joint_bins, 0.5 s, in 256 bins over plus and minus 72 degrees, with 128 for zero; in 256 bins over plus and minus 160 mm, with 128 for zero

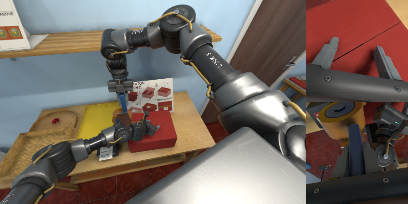R joints 106 9 -115 76 -71 41 -3, 533 -88 382, -31 15 -94, -34 -94 -4, 22. L joints 55 -5 -98 78 -20 -35 -105, 470 -227 163, 35 -65 -68, -88 -47 0, 65. Torso joints 928. Base. Head -28 48. Camera 118 -37 823, 59 -31 -74, -47 -88 0

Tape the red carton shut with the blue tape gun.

127 165 135 161 135 115 125 1 120 140 113 157 161 102 119 93 128 128 128 128 128 128
